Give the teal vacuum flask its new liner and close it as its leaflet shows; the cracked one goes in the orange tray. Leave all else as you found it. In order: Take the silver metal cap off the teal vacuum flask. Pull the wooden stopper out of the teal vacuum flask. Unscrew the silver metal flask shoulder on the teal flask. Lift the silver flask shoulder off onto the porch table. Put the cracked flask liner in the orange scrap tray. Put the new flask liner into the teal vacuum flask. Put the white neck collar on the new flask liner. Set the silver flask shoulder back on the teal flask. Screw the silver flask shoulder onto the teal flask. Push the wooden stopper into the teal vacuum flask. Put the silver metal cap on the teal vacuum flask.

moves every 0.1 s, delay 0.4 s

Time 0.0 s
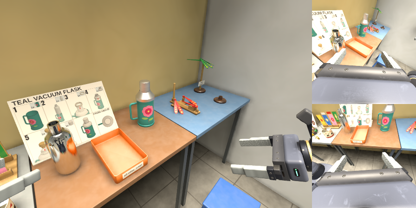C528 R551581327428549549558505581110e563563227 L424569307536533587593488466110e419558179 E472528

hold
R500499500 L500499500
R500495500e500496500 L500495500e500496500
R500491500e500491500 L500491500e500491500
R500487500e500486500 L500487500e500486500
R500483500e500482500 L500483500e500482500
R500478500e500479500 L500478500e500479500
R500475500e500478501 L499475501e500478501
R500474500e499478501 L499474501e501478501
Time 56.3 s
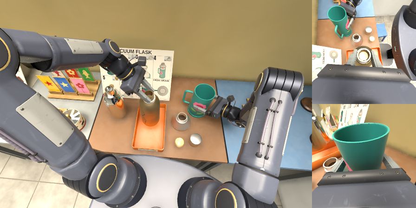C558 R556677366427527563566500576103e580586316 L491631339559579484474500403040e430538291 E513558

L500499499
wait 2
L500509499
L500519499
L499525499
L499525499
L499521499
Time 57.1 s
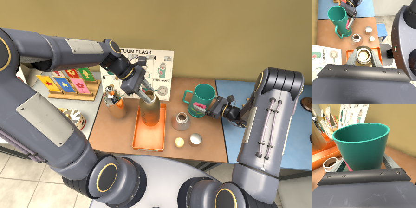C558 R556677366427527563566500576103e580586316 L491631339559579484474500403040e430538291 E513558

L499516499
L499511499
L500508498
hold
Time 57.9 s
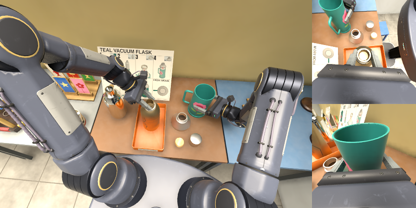C558 R556677366427527563566500576103e580586316 L491647339559579484474500403040e433541302 E513558

hold
hold
L500499499
hold
hold
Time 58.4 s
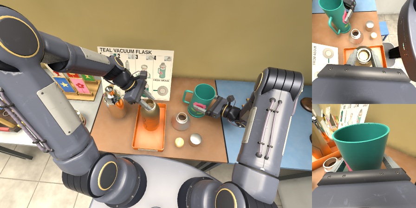C558 R556677366427527563566500576103e580586316 L491647339559579484474500403040e433542302 E513558

hold
hold
L499499499500500500513
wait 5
L500500499500500500511
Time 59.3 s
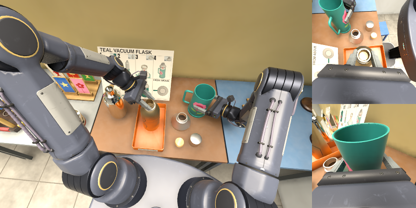C558 R556677366427527563566500576103e580586316 L491647339559579484474500403047e433542302 E513558

L500492499
L500480499500500500504
L497475500501499501500
L492477502501498501500
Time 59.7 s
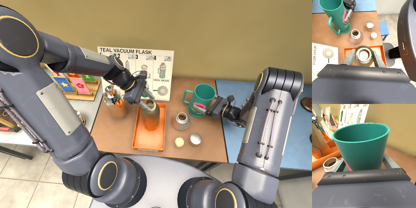C558 R556677366427527563566500576103e580586316 L491647339559579484474500403064e433541302 E513558

L479480508500497501500
L462485514500496502503
L450490518500495503500
L444494521501495503500
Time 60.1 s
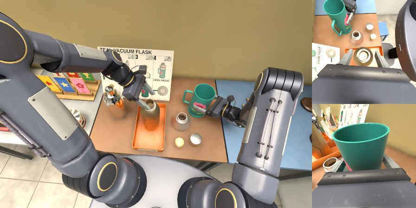C558 R556677366427527563566500576103e580586316 L490639339558580485475500403068e432539297 E513558

L442498522501495503500
L441500521500495503500
L445503519500496503500
L454505516500496502500
